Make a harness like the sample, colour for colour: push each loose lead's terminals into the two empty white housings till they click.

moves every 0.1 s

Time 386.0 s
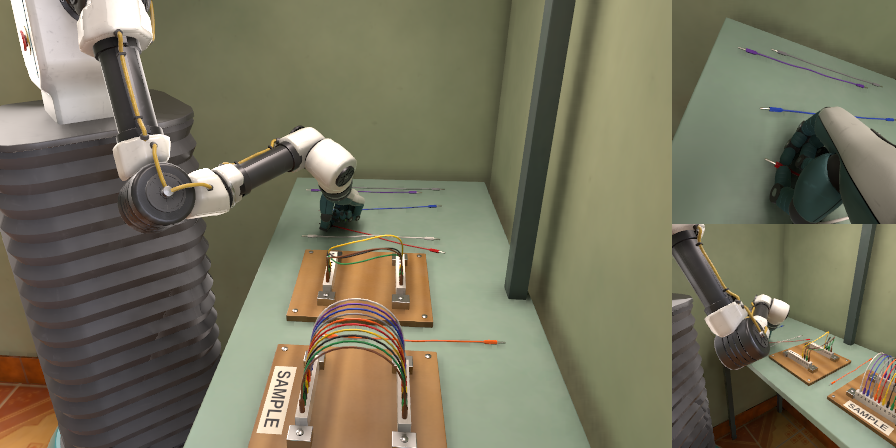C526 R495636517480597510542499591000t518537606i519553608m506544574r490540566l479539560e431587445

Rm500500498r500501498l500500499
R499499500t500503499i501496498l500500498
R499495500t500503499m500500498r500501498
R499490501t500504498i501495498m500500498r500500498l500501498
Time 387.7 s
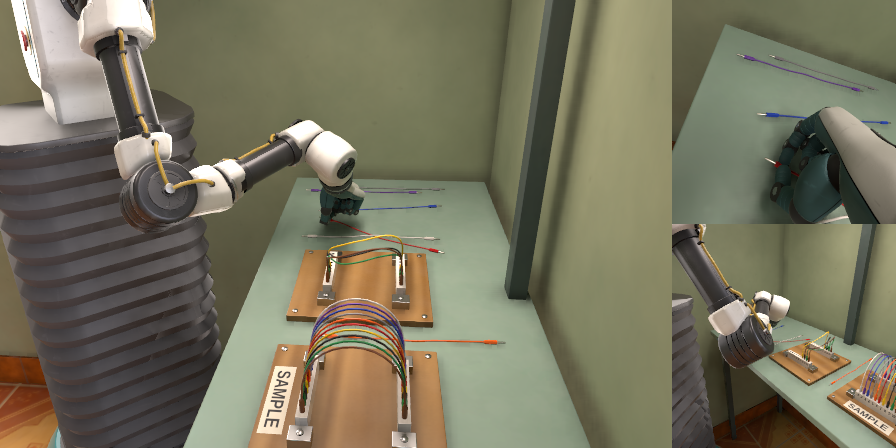C526 R495632517479597510542500591000t518538606i520552608m507545564r490543557l478542552e432585443

hold
Ri501489493m500500499r500500499l500500499
R499494501499499500500
R498483503498498500500
R496470506496496500500
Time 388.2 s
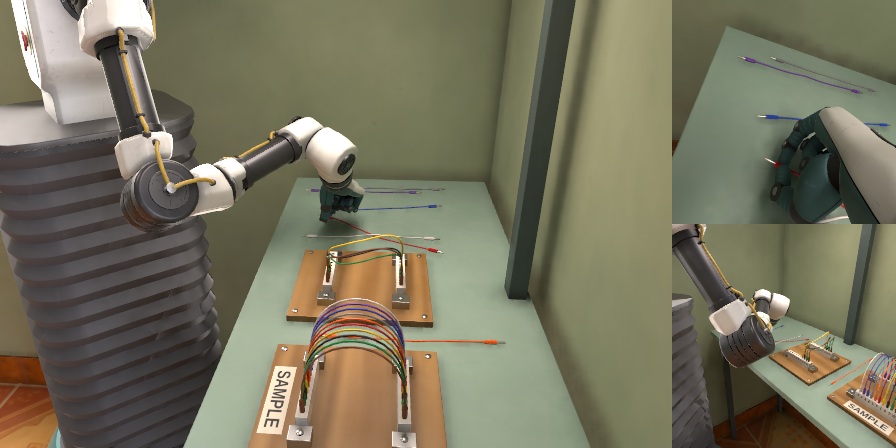C526 R495630517479597508541501591000t518538606i520552608m507545563r490543556l478542551e433585443

R495461508494493500500
R496455510493492499500t502514492i502487491
R498450510493492498500t502516490i502485489
R499447509493493496500t503518489i503483487
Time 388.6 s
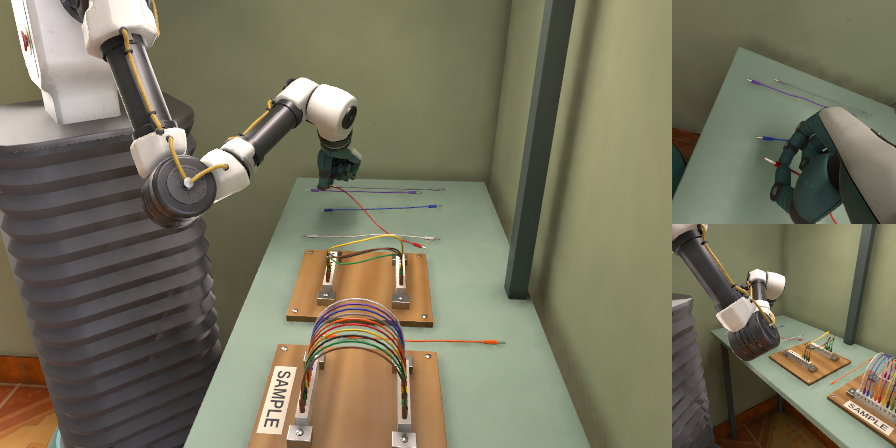C526 R494612520481598498531508595000t518538606i519552608m507545563r490543556l478541551e441584446

R499444506493494494500t503518488
R499443502493496492500t503519487i504482486
R500444498492497491500i504482485r500500501l501500501
R502450494492500489500t503520487i505481485m500500501
